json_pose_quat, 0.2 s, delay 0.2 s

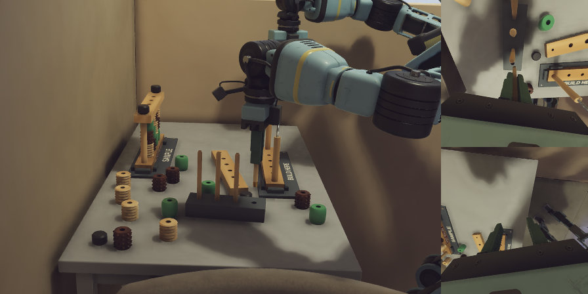R 605 -20 221, 0 1 -100, -65 -76 -1, 50. L 406 526 135, 0 0 -100, 25 -97 0, 9. Base. Camera -84 1475 504, 50 -81 -31, -85 -53 3
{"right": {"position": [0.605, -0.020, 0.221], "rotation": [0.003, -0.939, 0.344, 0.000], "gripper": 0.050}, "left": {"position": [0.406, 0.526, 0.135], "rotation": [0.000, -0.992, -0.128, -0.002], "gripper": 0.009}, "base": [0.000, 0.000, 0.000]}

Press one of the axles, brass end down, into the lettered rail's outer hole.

{"right": {"position": [0.606, -0.020, 0.221]}, "left": {"position": [0.431, 0.465, 0.182], "rotation": [0.000, -1.000, 0.022, 0.002], "gripper": 0.000}}
